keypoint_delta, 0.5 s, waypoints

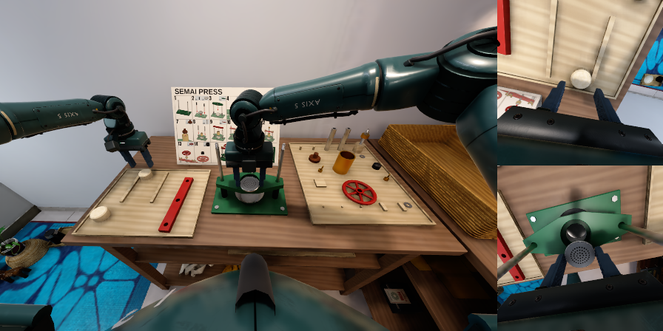R 3 344 316, 2 100 0, 100 -2 -2, 55. L -389 396 452, 1 100 0, -100 1 1, 54. Base. Head 2 42. Camera 465, 0 67 74, 100 0 0

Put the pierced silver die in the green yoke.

R501505514504499502495500502 L500500500
